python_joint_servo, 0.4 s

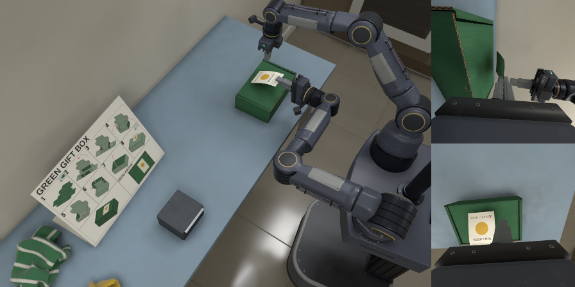R joints 2 48 -8 49 -14 81 3, 623 -313 163, 0 0 -100, -13 -99 0, 0. L joints -7 103 70 90 -1 -83 -1, 543 -237 138, 94 -30 -16, 15 -5 99, 0. Torso joints 517. Base. Camera 360 784 1284, 22 -48 -85, -91 -41 0
right.servo_j([0.026, 0.844, -0.147, 0.850, -0.239, 1.411, 0.046])
right.gripper.move(0.000)
left.servo_j([-0.123, 1.790, 1.221, 1.564, -0.009, -1.446, -0.022])
left.gripper.move(0.000)
torso.move(0.517)
base.move(0.000, 0.000, 0.000)

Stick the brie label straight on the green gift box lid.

right.servo_j([-0.018, 0.869, -0.147, 0.888, -0.241, 1.366, 0.106])
right.gripper.move(0.003)
left.servo_j([-0.131, 1.804, 1.170, 1.539, -0.026, -1.434, 0.031])
torso.move(0.516)
